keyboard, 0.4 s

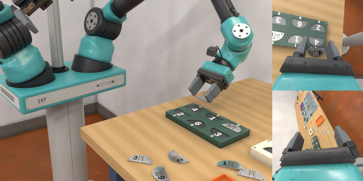R -185 83 670, 58 45 -68, -75 63 -23, 94. L 204 361 888, -63 64 -43, -57 0 82, 57. Camera 428, 0 37 93, 100 -1 0

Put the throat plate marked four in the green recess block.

L> a26 f11 s17 e2 x11
